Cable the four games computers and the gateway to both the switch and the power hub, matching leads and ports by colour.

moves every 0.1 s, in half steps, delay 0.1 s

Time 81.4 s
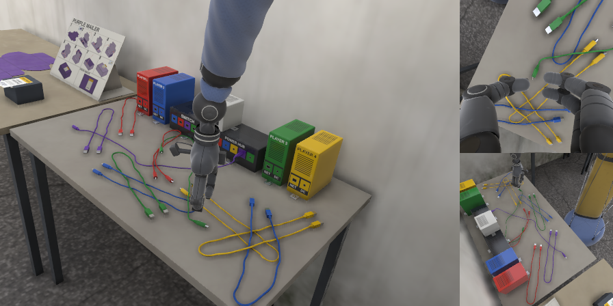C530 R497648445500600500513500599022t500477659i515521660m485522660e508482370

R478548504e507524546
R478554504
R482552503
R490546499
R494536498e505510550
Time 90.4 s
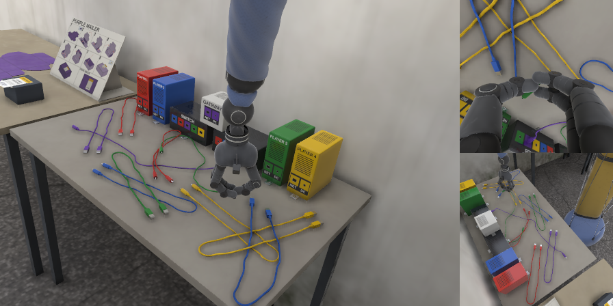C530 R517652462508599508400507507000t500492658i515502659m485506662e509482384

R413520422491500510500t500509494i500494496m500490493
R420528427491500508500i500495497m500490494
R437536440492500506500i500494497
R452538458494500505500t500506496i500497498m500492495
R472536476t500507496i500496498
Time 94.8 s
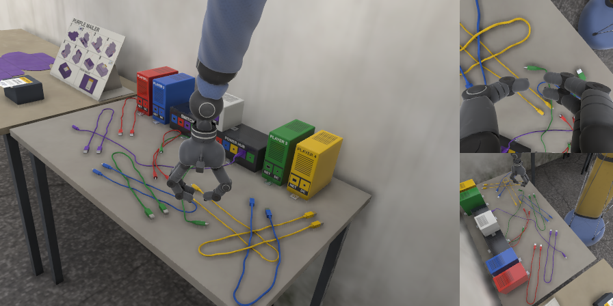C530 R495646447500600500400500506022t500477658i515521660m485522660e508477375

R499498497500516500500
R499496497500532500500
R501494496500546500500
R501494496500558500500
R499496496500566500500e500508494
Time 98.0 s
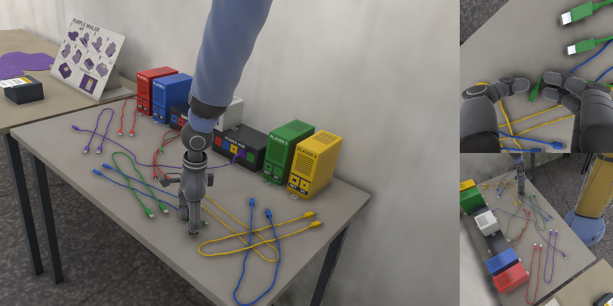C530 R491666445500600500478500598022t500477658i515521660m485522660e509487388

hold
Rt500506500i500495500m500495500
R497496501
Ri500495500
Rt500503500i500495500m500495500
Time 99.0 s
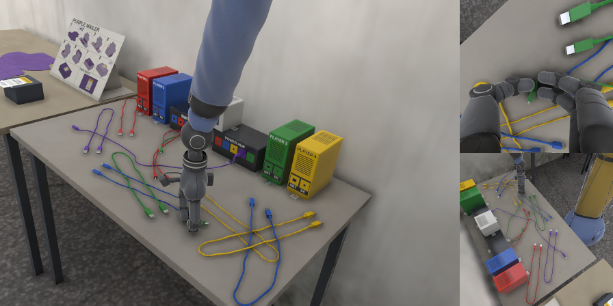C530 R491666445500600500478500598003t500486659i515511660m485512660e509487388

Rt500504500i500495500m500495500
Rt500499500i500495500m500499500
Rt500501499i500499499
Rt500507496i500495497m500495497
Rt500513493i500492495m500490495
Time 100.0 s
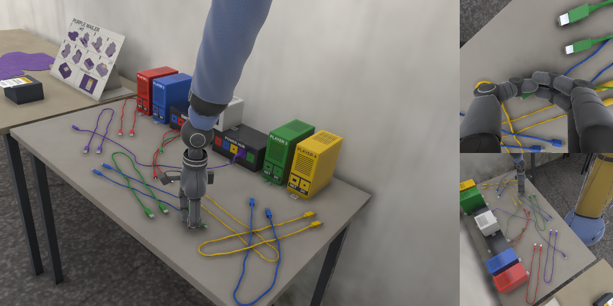C530 R491664445500600500478500598000t500492658i515502658m485507660e509486387

R499466497t500502499i500500501m500497499
R499462497
R498462499
R499466497
R498474499
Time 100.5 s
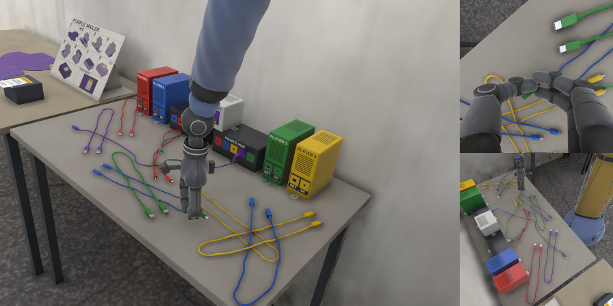C530 R491655445500600500478500598000t500491658i515503659m485507660e509483380

R496486499
R498492499
hold
hold
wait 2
R505492504503492499500
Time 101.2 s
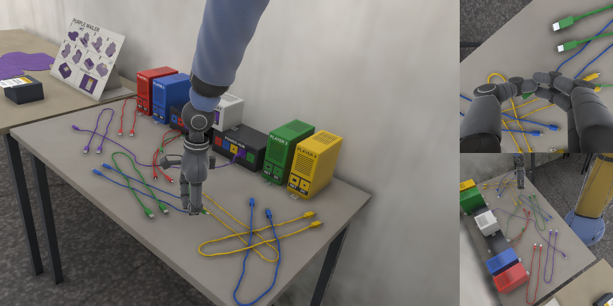C530 R491653445500600500478500598000t500491658i515503659m485507660e509481378

R517486512503482499500e500506494
R535478523503466497500
R549470536503452497500
R563468545504438495500
R573468554504428493500
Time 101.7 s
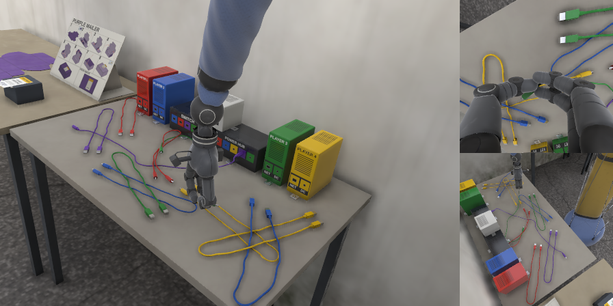C530 R498649450501600502456499590000t500491658i515503659m485507660e508481376

R580476559502424492500
R580488559503424490500
R580502559503426490500e504520541
R580510559503428490500e504526547
R574518557501432490500
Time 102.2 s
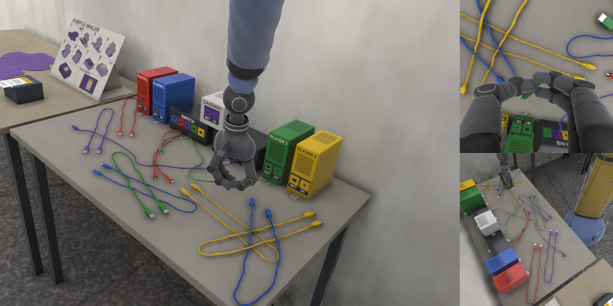C530 R519645465505600507411501545000t500491658i515503659m485507660e509482381

R569524549501444490500
R552528541500460492500
R536524532502476494500
R519518519
R510510509501496496500
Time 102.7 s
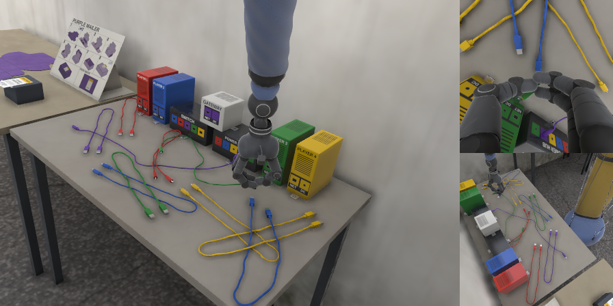C530 R535652478507599509400507502000t500491658i515503660m485507660e509488394

R504502501
hold
hold
hold
R498498499
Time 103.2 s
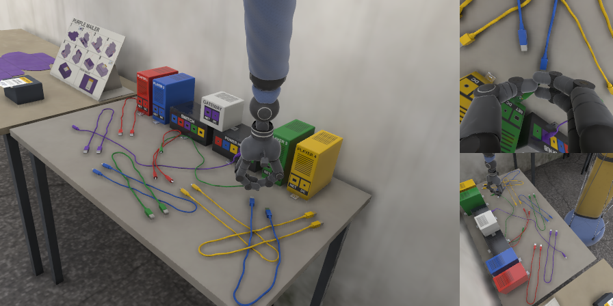C530 R537654479508599510400508500000t500491658i515503660m485507660e509489396

hold
hold
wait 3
R505496506
R514496517
R526498531499502502500
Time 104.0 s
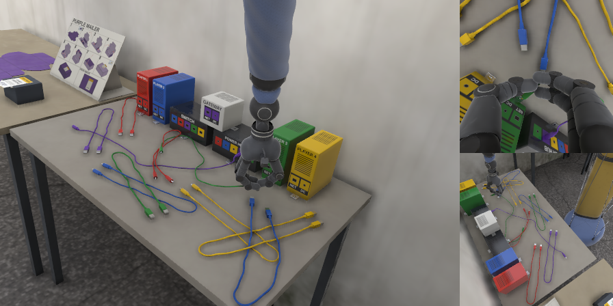C530 R538654480508599510400508500000t500491658i515503660m485507660e509489397

R536498539
R536498539
R530496532
R519496521
R510498514
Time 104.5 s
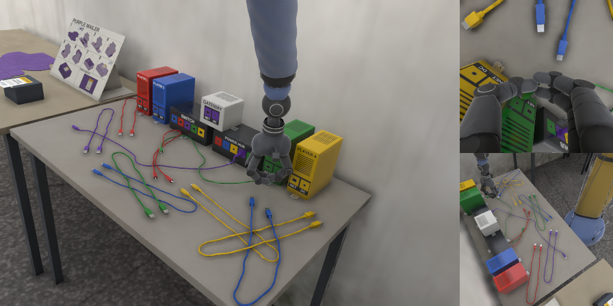C530 R546655489507599509400507501000t500491658i515503660m485507660e509493405

R505498510501500498500
R504498508503500497500
R505498506506500494500
R503498503509500490500
R503496503511500491500
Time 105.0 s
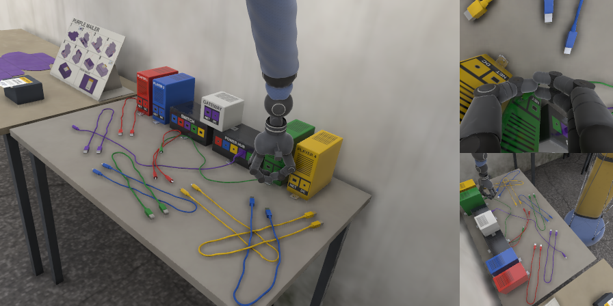C530 R548655492509599511400509501000t500491658i515503660m485508660e508494407

R501494503511500493500
hold
hold
hold
hold
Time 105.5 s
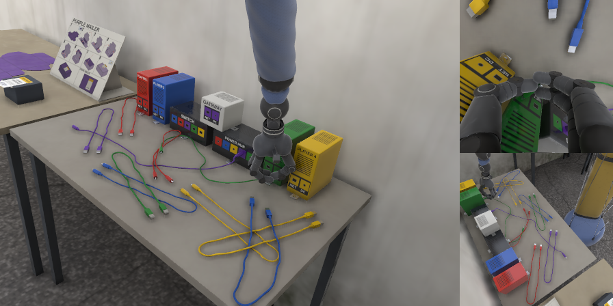C530 R549655492514598517401514501000t500491658i515503660m485508660e509493404

hold
hold
R501496503506500495500
R501496503511500491500
R501496503514502488500
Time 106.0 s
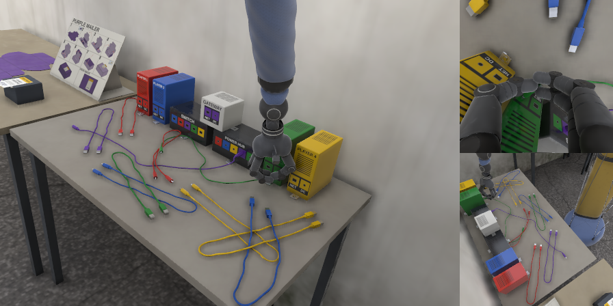C530 R549655492516597519401516502000t500491658i515503660m485508660e509492403

R503496505514502488500
R506496508511500491500i500499499m500495498
R508496513t500503498i500498499
R512496516
R513496519
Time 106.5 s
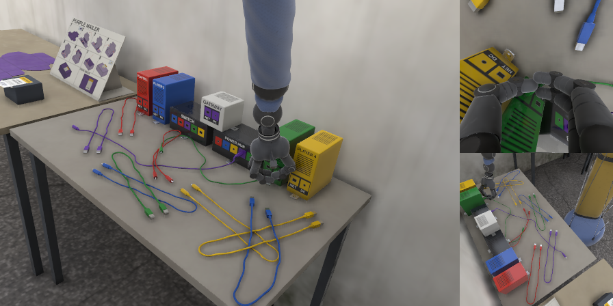C530 R550655493523594527403523503000t500491658i515504660m485510661e509491400

R513496519t500504498i500497498m500492497
R510496516
hold
Rt500504497i500495497m500490496
hold
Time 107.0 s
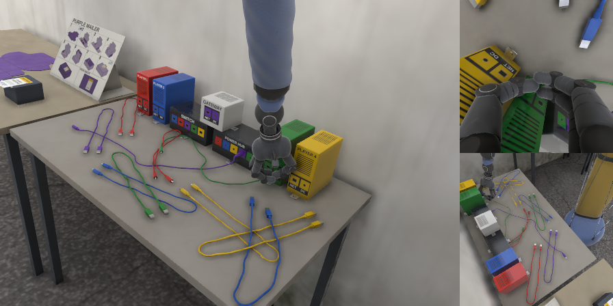C530 R551655494523594527403523503000t500493657i515504659m485511661e509492401

hold
R502494507t500503497i500497498m500491496
R497494501t500495500i500505500m500498498
R498496499t500487501i500514501m500507499
R499494497t500484503i500514501m500511500
R497494497t500484503i500517502m500512501
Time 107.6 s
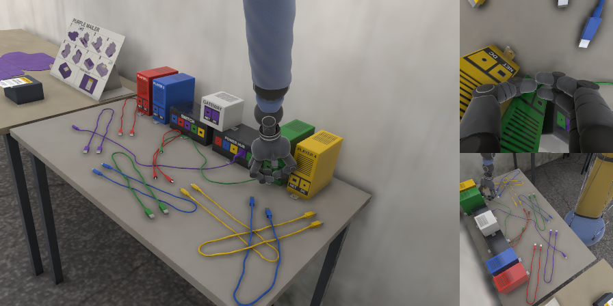C530 R550656495523593527403523504002t500487658i515511659m485514660e509491401

R497492497t500487502i500513501m500506500
R497494497t500491500i500510501m500502500
R497496497t500495499i500506500
R497496497i500499500
Rt500499499i500496500
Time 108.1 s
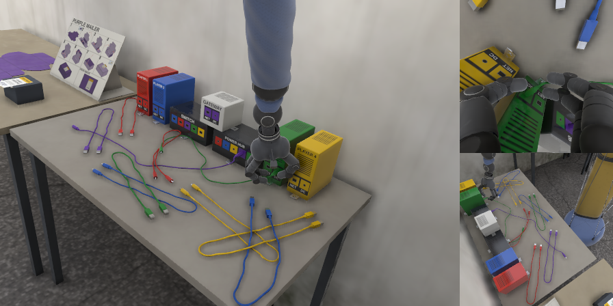C530 R550655494523593527403523504029t500473659i515527660m485522660e509491400

Rt500501500i500495500
hold
Rt500502501
Rt500502500
Rt500502500
R497492497t500502500
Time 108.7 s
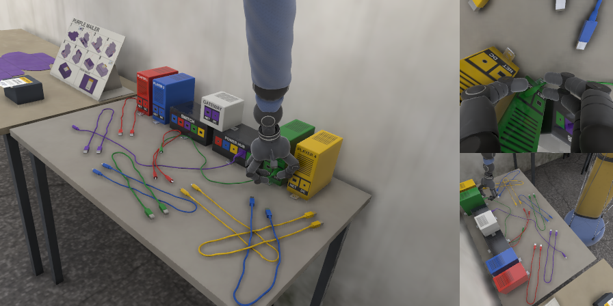C530 R550655494523594527403523504025t500475659i515522660m485522660e509491400

R494486494t500502500
R490476486497500501500
R483468480496500505500
R474458477493504510500
R464456476489508513500
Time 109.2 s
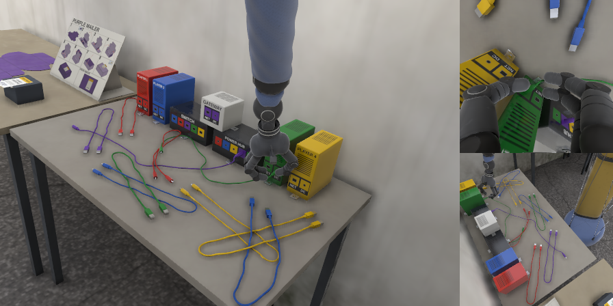C530 R548651491521594525402521503023t500477659i515522660m485522660e509488396

R450460484489520515500
R439468502490534518500
R430476524497550518500
R425484537502560515500
R421490544502566513500
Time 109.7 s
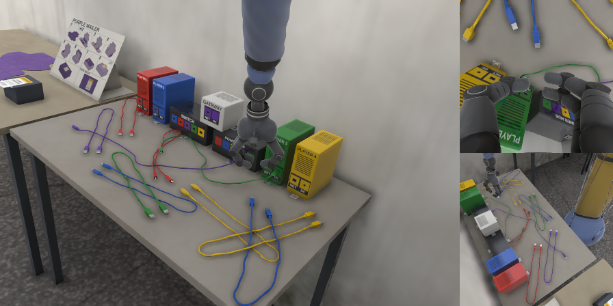C530 R533643491513598516405507531023t500477659i515522660m485522660e509486394

R421490546502568513500
R421492546502570513500
R421496546502570513500
R421498546502570513500
R420496548501570511500
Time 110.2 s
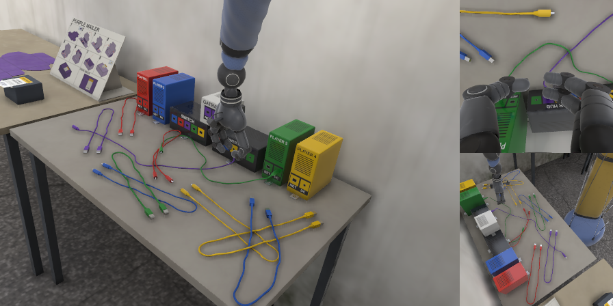C530 R513642504509599511440496580023t500477659i515522660m485522660e509491404

R421496546501570511500
R421496546501570509500e490520564
R421496546500570508500
R414494553500576508500
R415496551500574508500
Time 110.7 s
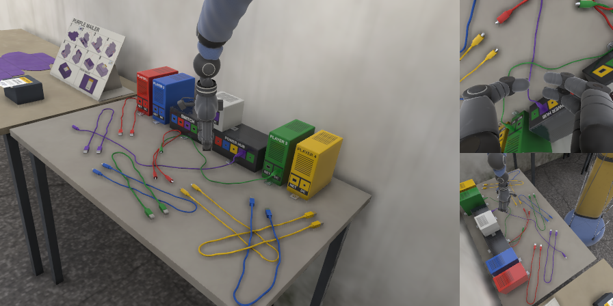C530 R493641516506600507499493600023t500477659i515522660m485522660e507496418

R423500545500570508500
R421500546500570508500
R421502546498570506500
R421508546496570505500
R426510544496566505500e469528572
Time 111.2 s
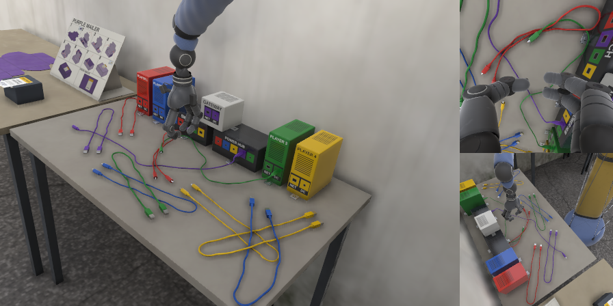C530 R473643529503600503559495581022t500477659i515522660m485522660e502502435

R444510531499552504500e478518552
R464504520499534502500
R476504511499524502500
R475500513499522502500e489526513
R475504513500518500500e487550508
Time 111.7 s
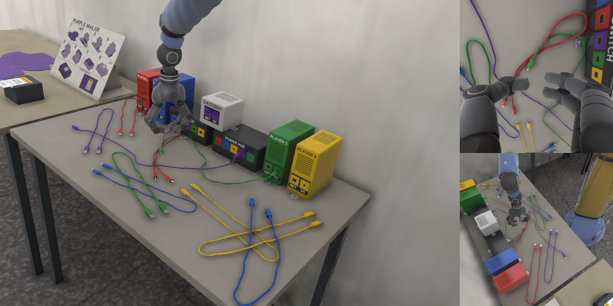C530 R462645536501600501584499554022t500477659i515522660m485522660e497506446

R475502513500512500500e487560500
R480500510500508500500e489560495
R485498508500506500500e491558489
R491498501500506500500e490562484
R499498496500506500500e492558479
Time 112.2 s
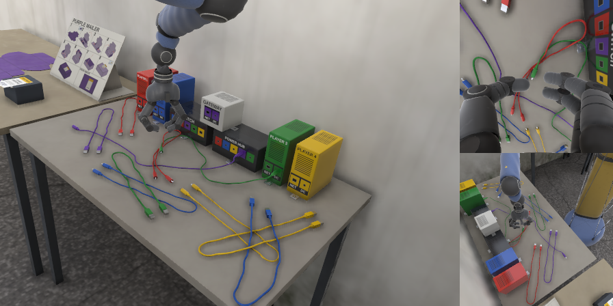C530 R457646539500600500589500545022t500477659i515522660m485522660e494519446

R502498492500506500500e491552481
R502498494
hold
hold
hold
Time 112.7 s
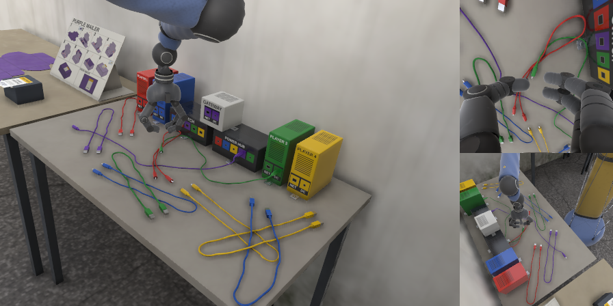C530 R458646539500600500591500542022t500477659i515522660m485522660e493528442

hold
R497506501
R494516506500498500500
R489534513
R488546517500496500500
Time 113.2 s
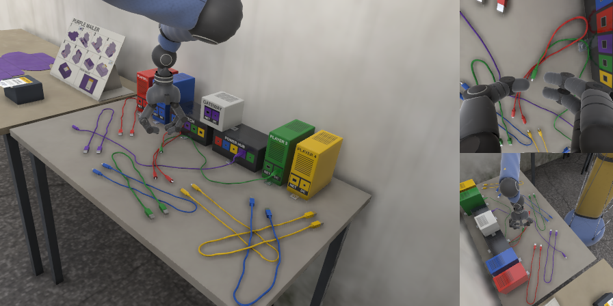C530 R457649540500600500590500543022t500477659i515522660m485522660e492530442

R486554517
R491550514
R494544506503498499500
R496534501
R496522499
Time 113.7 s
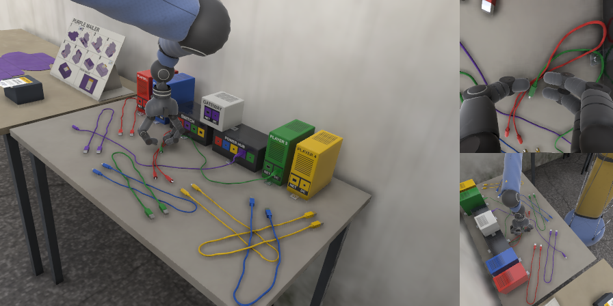C530 R455663544500600500589500545022t500477659i515522660m485522660e487537447

R498510499
R501502498
R499500497
hold
hold
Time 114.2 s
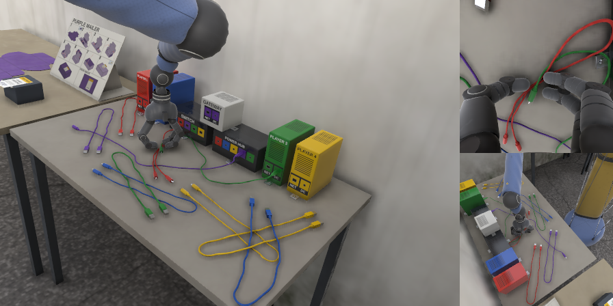C530 R455665544500600500589500545022t500477659i515521660m485522660e486539447

hold
R497496495t500504500i500496500m500496500
R498496493i500495500m500495500
Rt500504500m500495500
Rt500503500i500495500m500495500
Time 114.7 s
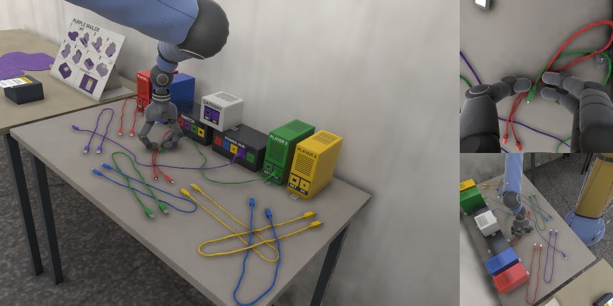C530 R455665543500600500589500545016t500480659i515518660m485519660e487539447

Rt500503500i500495500m500495500
Rt500503500m500495500
Rt500504500i500495500m500495500
Rt500504500i500495500m500495500
Rt500504500i500495500m500495500
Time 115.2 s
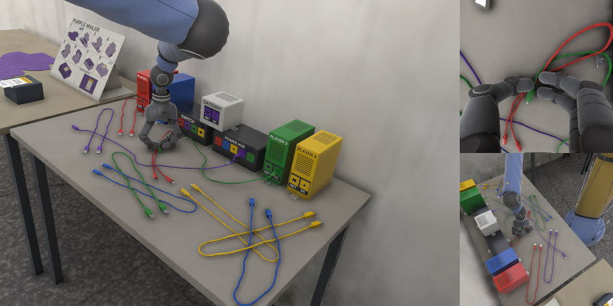C530 R455665543500600500589500545005t500484659i515513660m485512660e487539447

Rt500504500i500495500m500495500
Rt500505500i500495500m500495500
R499498497t500499500i500494500m500499500
Ri500494499
Rt500504497i500497498m500497498
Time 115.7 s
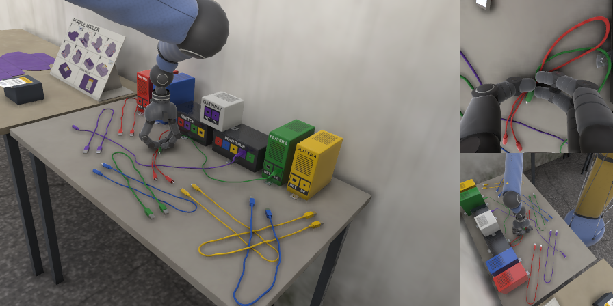C530 R455665543500600500589500545000t500487659i515507661m485507661e487539447

Rm500496498
hold
hold
hold
R498494499
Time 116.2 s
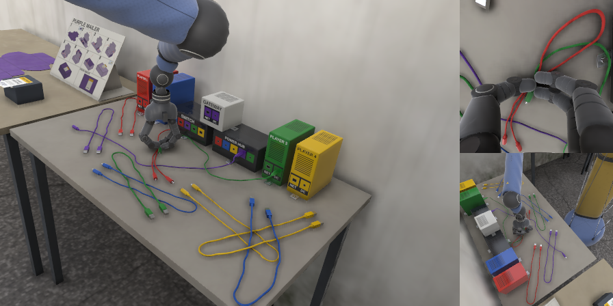C530 R455665543500600500589500545000t500488659i515506660m485506660e487539447

R498490499
R499484497
R499478497
R499470497
R496464499
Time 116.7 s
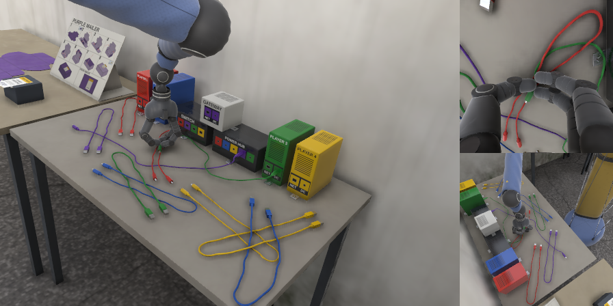C530 R455662543500600501589500545000t500488659i515506660m485506660e487538446

R497462497
R498462499
R501466498
R499472497
R496482499
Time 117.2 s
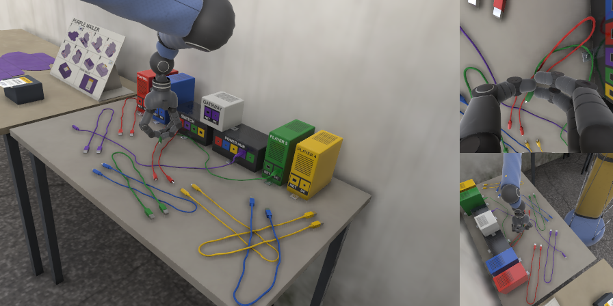C530 R455654543500600501589499545000t500488659i515506660m485506660e489535445

hold
hold
hold
R499496497
R501496496500498500500
R507492492500492500500
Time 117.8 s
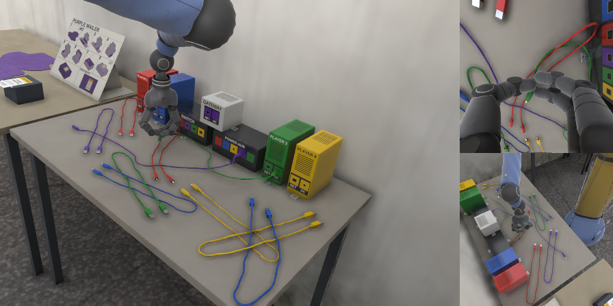C530 R455653543500600500589500545000t500488659i515506660m485506660e490534446

R514488483500480500500
R525480472501464498500
R539472464501450498500e526462470
R550466455501438498500e533448460
R556468448501430498500
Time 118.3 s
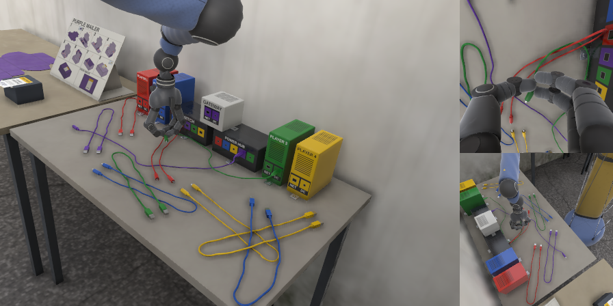C530 R460650538501600501576499565000t500488659i515506660m485506660e493529441

R559472447500426500500
R560478448501426498500
R561486446501426498500
R560492443501428498500
R562496444499426497500
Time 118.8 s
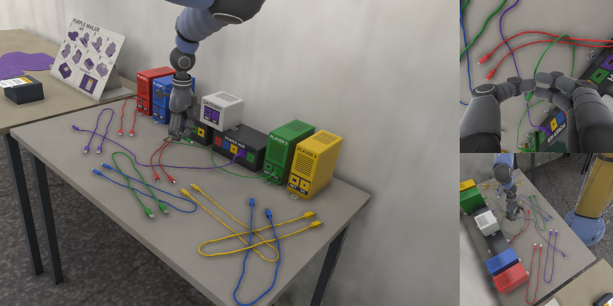C530 R476644525502600502521497598000t500488659i515506660m485506660e502515427

R562496444499426497500
R562496444501426498500
R562498444501428496500
R562502444499428496500
R562504444499426496500
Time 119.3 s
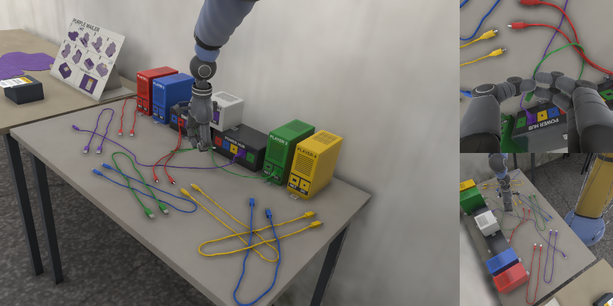C530 R492644511503600504457498590000t500488659i515506660m485506660e506503415

R560510443499426496500
R559514447499430496500
R556518457499438496500
R548520473499448496500
R538524487499464496500
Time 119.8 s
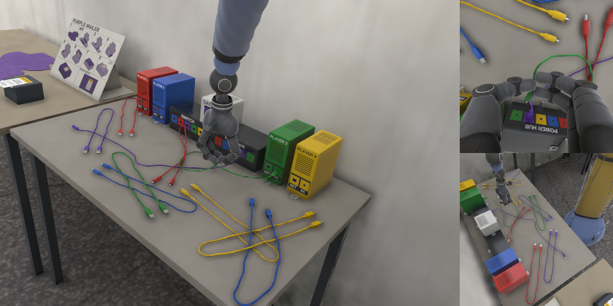C530 R508648498504600505412501547000t500488659i515506660m485506660e508495407

R527522500501480498500
R515516505
R506508506
hold
R500498500501500498500
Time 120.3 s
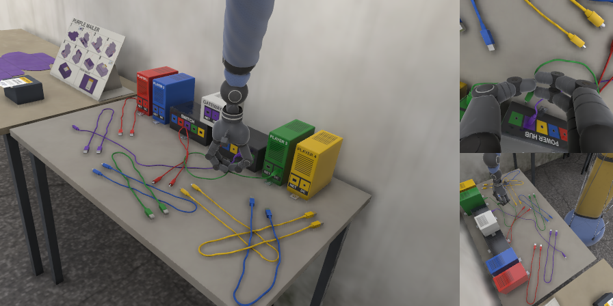C530 R515654498504600505405502531000t500488659i515506660m485506660e508497408

R499496497
hold
hold
hold
hold
R506496508499500502500
